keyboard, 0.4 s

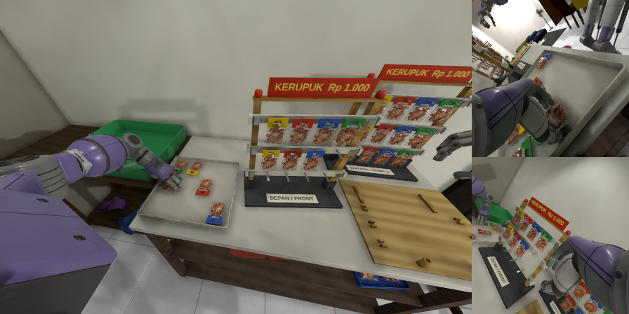R 462 228 245, -20 91 37, -44 -42 79, 30, tips 15 24 124, 21 69 125, 3 69 125, -12 70 121. L -287 530 444, 5 99 16, -93 -1 36, 56, tips 15 -12 125, 24 -82 125, 7 -82 125, -10 -40 66. Base. Head 29 40. Camera 1271, 0 64 76, 100 0 0

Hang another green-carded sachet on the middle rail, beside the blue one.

L> x20 thumb 0 -4 -1 index 0 2 0 middle 0 1 -1 ring 0 0 -2
